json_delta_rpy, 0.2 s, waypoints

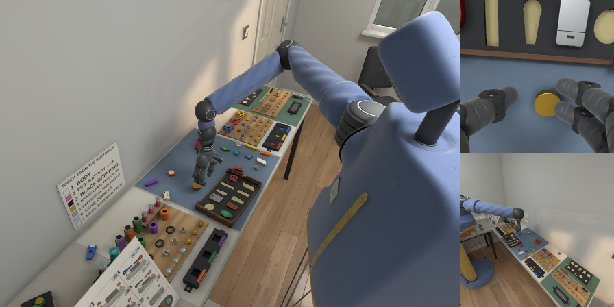R 569 -517 894, 0 0 -100, 37 93 0, 42, tips 0 -34 176, 15 31 178, -15 31 178. Base. Camera 383 504 1901, 6 -77 -63, -99 -14 7

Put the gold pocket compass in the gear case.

{"arm": {"position": {"x": 11.2, "y": 0.9, "z": -3.7}, "rotation": {"roll": 0.0, "pitch": 0.1, "yaw": -23.0}, "grip": 0.32, "thumb": {"thumb_x": 0.0, "thumb_y": -2.6, "thumb_z": -0.2}, "index": {"index_x": 0.0, "index_y": 3.5, "index_z": -0.2}, "middle": {"middle_x": 0.0, "middle_y": 3.3, "middle_z": -0.2}}}
